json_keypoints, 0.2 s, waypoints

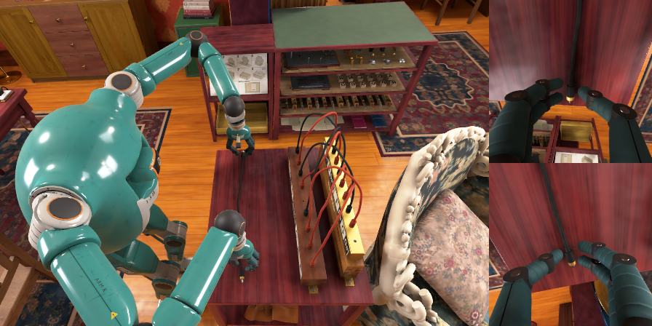R 431 -207 41, 6 -1 -100, 99 -14 6, 21, tips 0 -19 145, 12 18 146, -12 18 146. L 417 248 42, 5 2 -100, -100 1 -5, 20, tips 0 19 146, 12 -18 146, -12 -18 146. Base. Camera 500 -535 888, -6 65 -76, 100 2 -6
{"right": {"points": [424.3, -205.2, 160.9, 411.1, -204.2, 39.9, 451.3, -209.7, 42.3], "thumb": [0.0, -19.4, 145.3], "index": [11.5, 18.3, 146.5], "middle": [-11.5, 18.3, 146.4]}, "left": {"points": [411.6, 245.1, 161.6, 397.1, 248.0, 40.8, 437.3, 247.4, 42.7], "thumb": [0.0, 19.4, 145.9], "index": [11.5, -17.9, 146.5], "middle": [-11.5, -18.0, 146.3]}, "base": [0.0, 0.0, 0.000]}

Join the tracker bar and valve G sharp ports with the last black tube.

{"right": {"points": [423.0, -206.4, 157.8, 409.8, -206.3, 36.9, 450.1, -209.0, 39.3], "thumb": [0.0, -19.3, 145.2], "index": [11.5, 18.6, 146.2], "middle": [-11.5, 18.3, 146.7]}, "left": {"points": [412.3, 244.0, 157.6, 397.5, 246.7, 36.8, 438.3, 246.2, 38.7], "thumb": [0.0, 19.4, 146.2], "index": [11.5, -18.0, 146.4], "middle": [-11.5, -18.3, 146.2]}, "base": [0.1, 0.1, 0.000]}
